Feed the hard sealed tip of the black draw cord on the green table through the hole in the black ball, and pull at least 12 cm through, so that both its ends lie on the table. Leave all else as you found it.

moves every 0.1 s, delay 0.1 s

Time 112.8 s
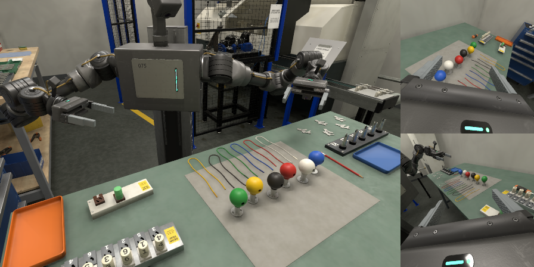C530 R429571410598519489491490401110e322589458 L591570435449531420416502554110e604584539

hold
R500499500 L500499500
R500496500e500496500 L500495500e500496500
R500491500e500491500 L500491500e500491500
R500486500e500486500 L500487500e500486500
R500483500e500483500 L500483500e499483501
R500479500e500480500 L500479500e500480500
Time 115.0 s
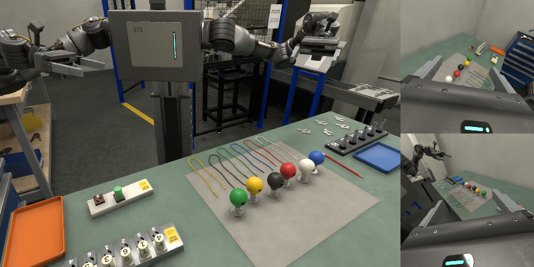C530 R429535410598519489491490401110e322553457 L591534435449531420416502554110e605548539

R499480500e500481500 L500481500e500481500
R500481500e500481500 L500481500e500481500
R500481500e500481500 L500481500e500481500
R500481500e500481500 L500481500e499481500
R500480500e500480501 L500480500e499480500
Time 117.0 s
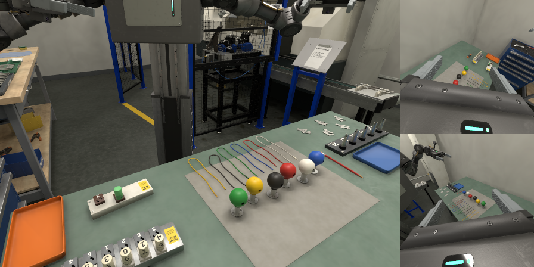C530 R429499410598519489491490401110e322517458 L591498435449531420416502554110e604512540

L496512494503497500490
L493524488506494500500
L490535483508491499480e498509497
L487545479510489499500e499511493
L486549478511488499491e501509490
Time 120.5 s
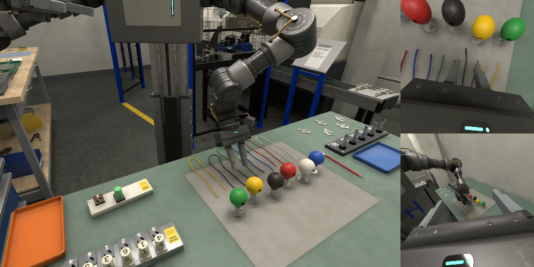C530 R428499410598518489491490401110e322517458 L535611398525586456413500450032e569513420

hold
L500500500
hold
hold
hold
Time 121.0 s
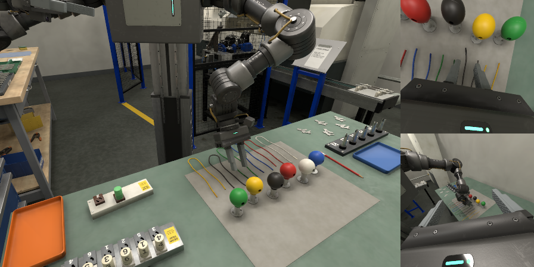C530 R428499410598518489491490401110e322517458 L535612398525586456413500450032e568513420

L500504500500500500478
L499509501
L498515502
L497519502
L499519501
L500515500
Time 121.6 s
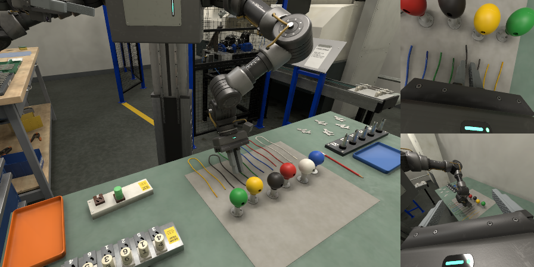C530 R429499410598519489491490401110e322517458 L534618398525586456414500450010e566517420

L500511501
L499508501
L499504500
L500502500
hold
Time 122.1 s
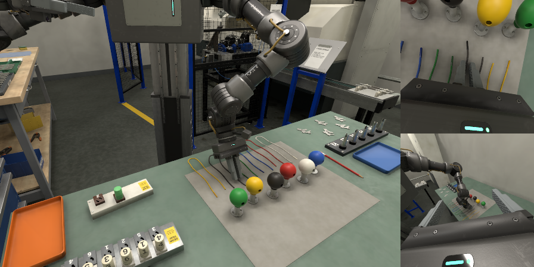C530 R429499410598519489491490401110e322517458 L534623398525586456414500450010e565520421

hold
hold
L500500500500500500490
hold
hold
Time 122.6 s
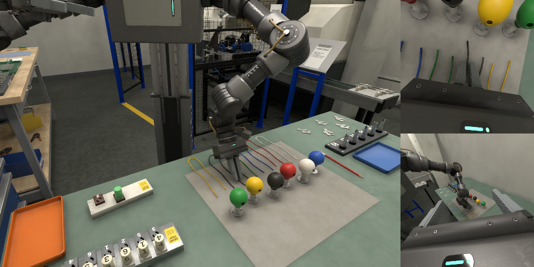C530 R429499410598519489491490401110e322517458 L534624399525586456414500450003e566520421

hold
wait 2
L500495500499502499500
L502488501497503498500
L508480504494505495500e503493498
L514475507491508493500
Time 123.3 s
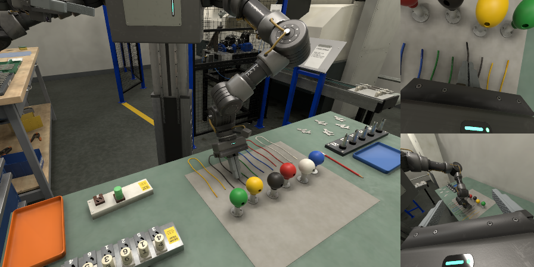C530 R429499410598518489491490401110e322517458 L535621399526585454412500452002e566520421

L520476512490509491500
L524480515489509491500
L522487509491508492500e512501506
L519492499493506494500e500487494
L513496493496504496500
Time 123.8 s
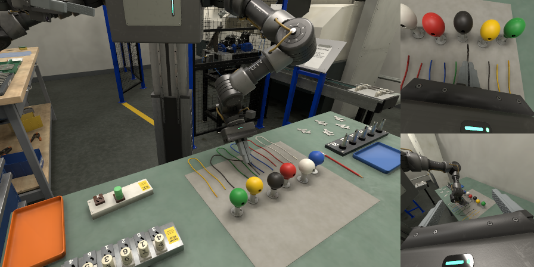C530 R429499410598518489491490401110e322517458 L544611404528572437406506465002e571518424

L508498491498502498500
L504499493499500499500
hold
L502501501
hold
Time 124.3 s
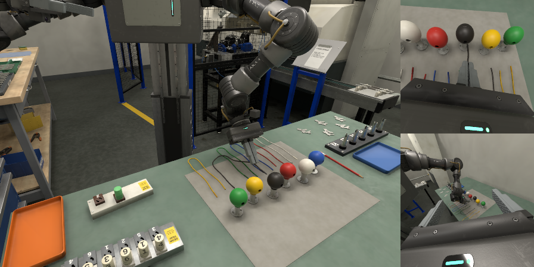C530 R428499410598518489491490401110e322517458 L548609401529568433406508468002e566512418

hold
hold
hold
hold
hold
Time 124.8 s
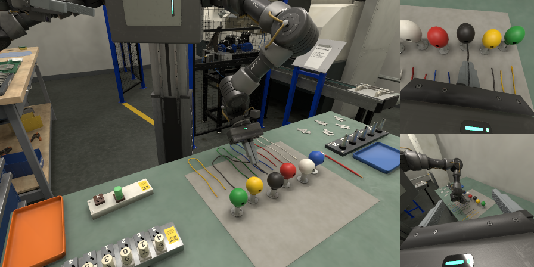C530 R428499410598518489491490401110e322517458 L548610401529568433406508468002e566512418

hold
hold
hold
hold
L503501499e498494497
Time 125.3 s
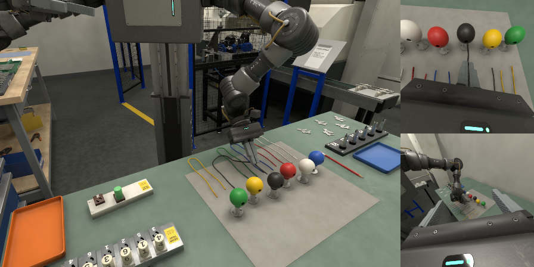C530 R429499410598519489491490401110e322517458 L548610401529568433406508468002e566512418

L506502497e500489496
L506502494e513489503
L506500491500499500500e527492511
L507498487499497502500e524494513
L508497485498495503500e515495508
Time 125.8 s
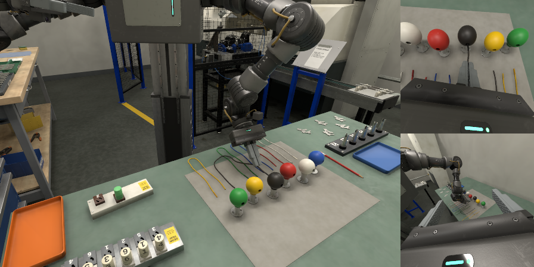C530 R428499410598518489491490401110e322517458 L551610399529568433406508467002e572509420

L507497483498494503500e511499507
L506498482498493504500e511501508
L506498485498493504500e510503509
L505498488498494503500e507504507
L503499494e503503504
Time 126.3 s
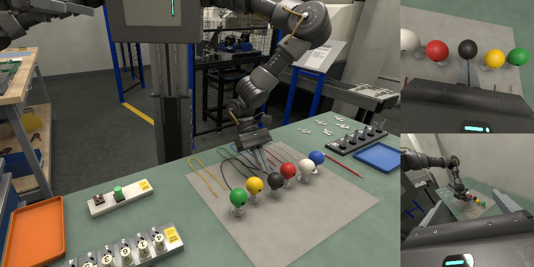C530 R428499410598518489491490401110e322517458 L554609390533568434410502457002e579509425

L501499498500499501521e500500501
L500500500
L500500500500500500500
hold
L500500500
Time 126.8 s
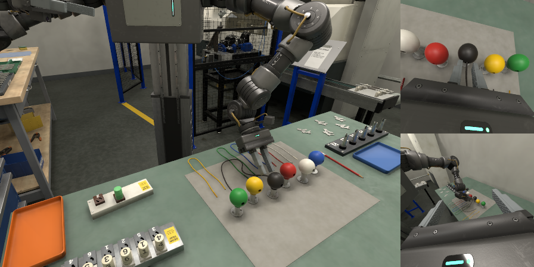C530 R429499410598518489491490401110e322517458 L555609388534568435411500454023e580509426

L499503502500499500500
L497506505500498500505
L494511510501497500500
L491515512501496500508
L491518515501495500500
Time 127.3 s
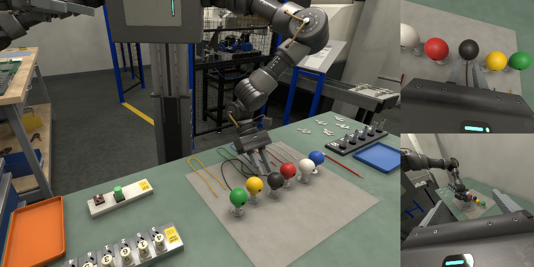C530 R429499410598519489491490401110e322517458 L554611390535568436412500452028e580514428

L492517514500495501500
L493514511500496501500
L495509507
L497504504500499500500
hold
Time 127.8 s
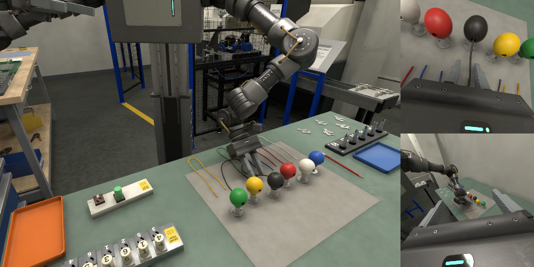C530 R429499410598519489491490401110e322517458 L550619396539569439416500445031e578526433

hold
hold
L500500500500500500470
hold
hold
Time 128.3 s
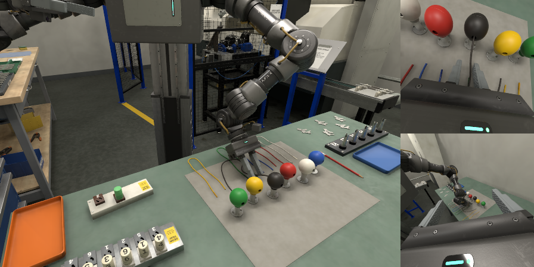C530 R429499410598519489491490401110e322517458 L550620397540569439416500445019e578527433

hold
hold
L502498498503501501500
L504495495505501503500
L505491492507501505500
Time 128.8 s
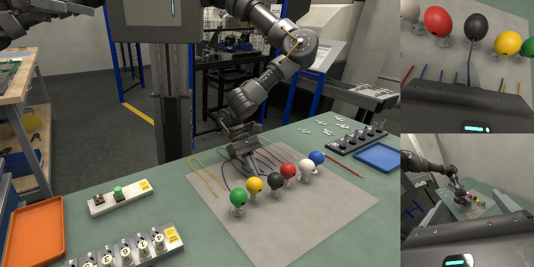C530 R429499410598518489491490401110e322517458 L550619396539570440416500446003e578526433

L507490490509501506500
L508491489510502506500
L508492489510502506500
L506493490509502506500
L505494492507501505500
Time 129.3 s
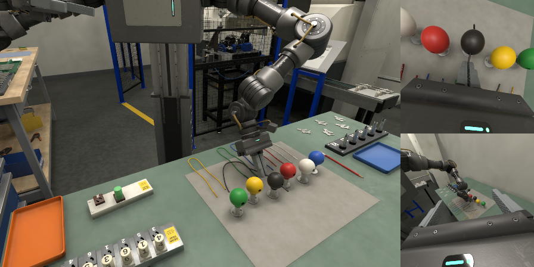C530 R429499410598518489491490401110e322517458 L554615391529583452414500448003e585517434

L503497496504500502500
L501499498502500501511
hold
hold
hold
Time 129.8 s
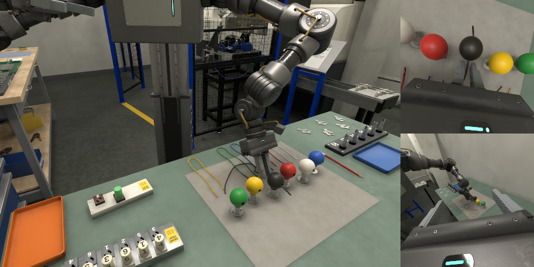C530 R429499410598519489491490401110e322517458 L555613389526587457414500449014e587513434

hold
hold
hold
hold
L500493501
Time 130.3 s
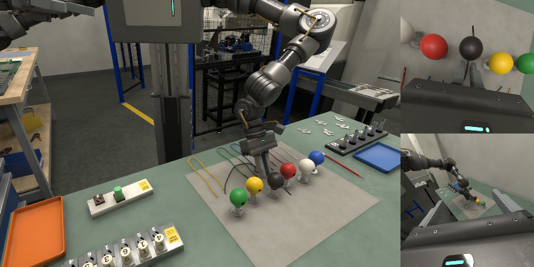C530 R429499410598519489491490401110e322517458 L555614389526586457414500449014e587513434

L500485501499501499506
L500472500
L502464497499501499511e506480498
L511470482e507479499
L519485467e505486500
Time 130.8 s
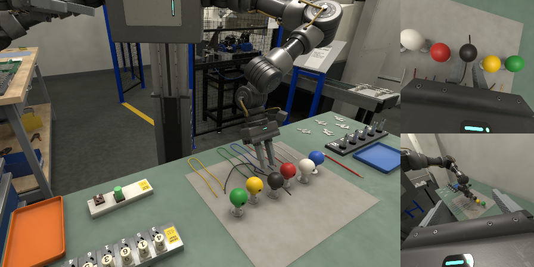C530 R429499410598518489491490401110e322517458 L555601388526585455413500450025e589508434

L521502463e501496499
L518515468e496504497
L513524478499500500500e493511497
L508527486
L505524492
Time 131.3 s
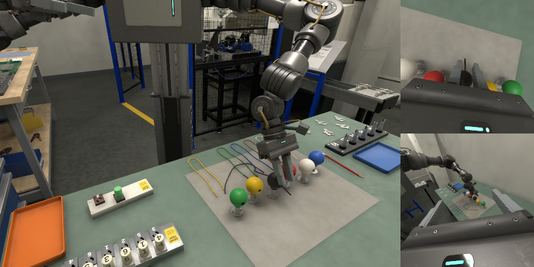C530 R429499410598519489491490401110e322517458 L565607373526585455414500450025e589506433

L503517494
L501510497
hold
hold
hold
hold
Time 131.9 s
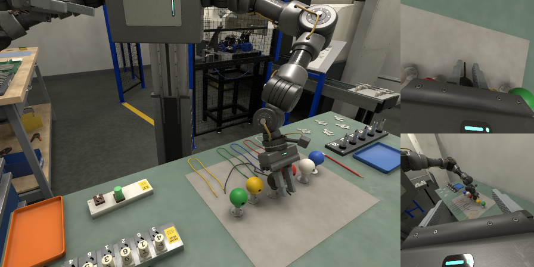C530 R429499410598519489491490401110e322517458 L566613371526585455413500450025e586511432

L500500501500500500475
hold
hold
hold
L501499499
L503499495
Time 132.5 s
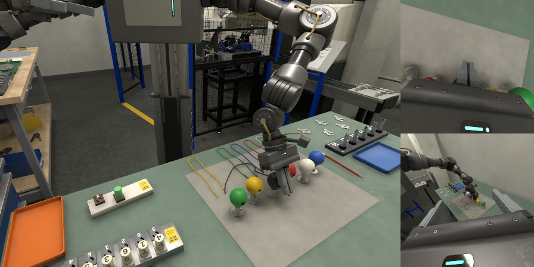C530 R429499410598519489491490401110e322517458 L566613371526585455413500450003e586511432

L506498490
L511498480
L515497472499500500500
L518499466498500499500
L519502465497500499500
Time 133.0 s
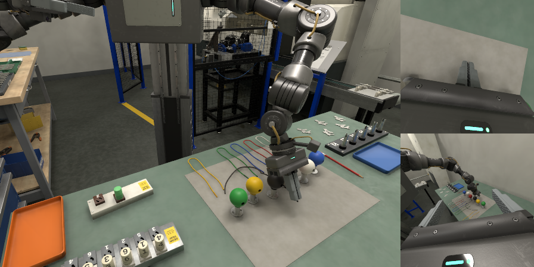C530 R429499410598519489491490401110e322517458 L570612363526585454414500450003e585511430

L519508466496500498500
L518514469496500497500
L515519474495500497500
L512520479495500498500
L508516487
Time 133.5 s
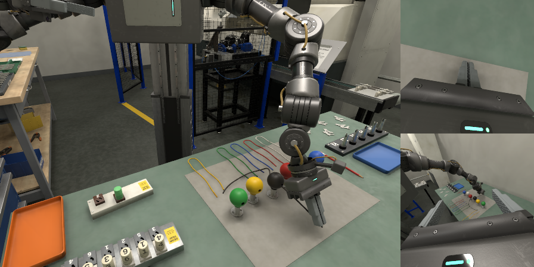C530 R429499410598519489491490401110e322517458 L580617346529581450414500450003e574518425

L504511494499501499500
L501506498
L500502500500500499519
hold
hold
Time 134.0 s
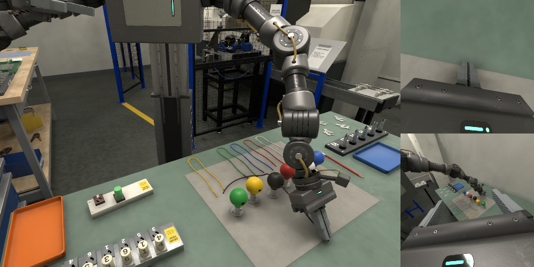C530 R429499410598519489491490401110e322517458 L582623342530579447413500450003e568524424

L500500500
hold
hold
hold
hold
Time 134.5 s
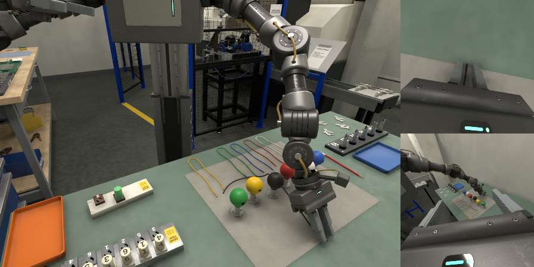C530 R429499410598519489491490401110e322517458 L582623342531579448413500450022e568524424

hold
hold
L500496501500500500507
L499490502500500500529
L499479503
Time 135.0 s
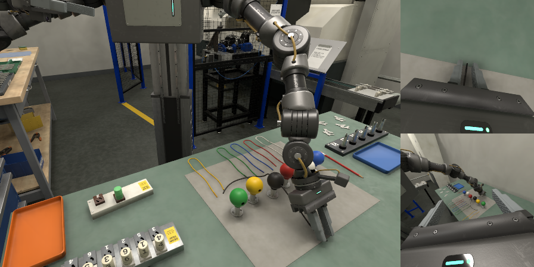C530 R429499410598519489491490401110e322517458 L582622343530580448413500450023e568523424

L497470506500500501540e523473501
L494463511500500501531
L491460516500500500538
L491463518
L492469515500500500516
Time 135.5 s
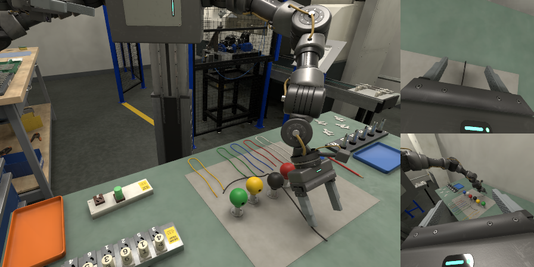C530 R429499410598518489491490401110e322517458 L579607347530579447413500450094e581510427

L494479510
L496487506
L498494503
hold
hold
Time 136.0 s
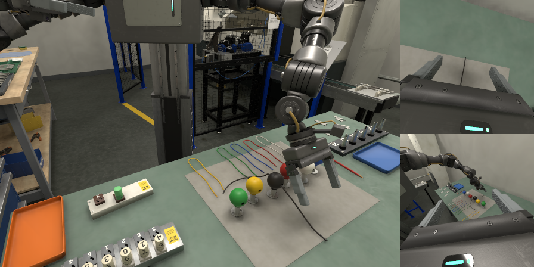C530 R429499410598518489491490401110e322517458 L576596352530579447413500450110e587503430

hold
hold
hold
hold
hold
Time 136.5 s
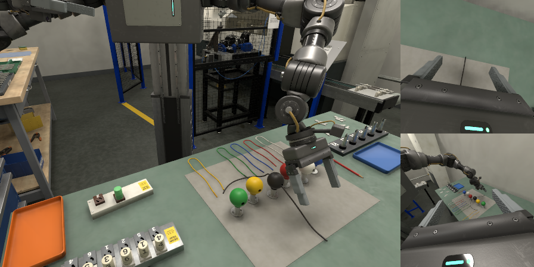C530 R429499410598519489491490401110e322517458 L576596352530579447413500450110e587503430

hold
hold
hold
hold
hold
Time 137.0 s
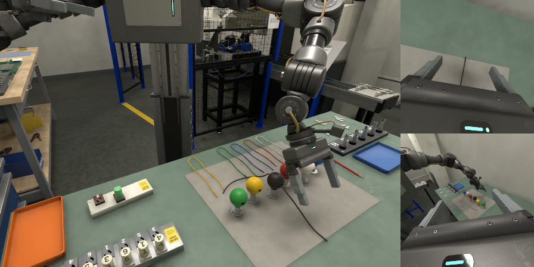C530 R429499410598519489491490401110e322517458 L576596352530579447413500450110e587503430

done
